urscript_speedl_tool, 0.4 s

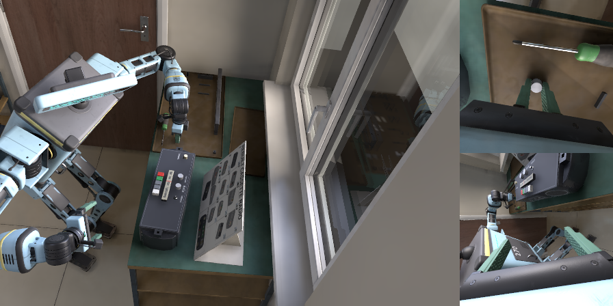R -301 1229 731, 26 52 81, 17 80 -57, 108. L -66 1442 1339, 0 100 -1, 10 1 100, 21. Base. Camera 1461, 10 75 66, 99 -13 0

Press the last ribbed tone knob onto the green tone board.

speedl(in_tool([0.000, 0.000, 0.000, 0.00, 0.00, 0.00]), a=5) # right
rq_move(4) # right
speedl(in_tool([0.002, -0.024, -0.120, 0.00, 0.00, 0.00]), a=5) # left
rq_move(225) # left
set_base([0.000, 0.000, 0.000])
